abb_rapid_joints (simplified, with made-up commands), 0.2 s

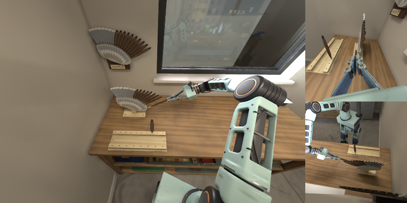R joints 9 60 24 70 38 77 -146, 549 273 211, -35 81 -48, 78 53 33, 2. Torso joints 423. Base. Head 24 45. Camera -5 167 736, 65 29 -71, 41 -91 0
MoveAbsJ [8.9,60.3,24.0,70.5,38.3,77.0,-146.0], v10, fine, tool0;
g_MoveTo 1.8;
Set_torso [423.1];
Set_base [0.0,0.0,0.0];
Set_head [23.9,44.9];

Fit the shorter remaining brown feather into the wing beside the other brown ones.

MoveAbsJ [7.1,64.7,24.8,63.0,38.2,80.0,-144.4], v150, fine, tool0;
g_MoveTo 0.0;
Set_base [-0.1,0.2,0.0];
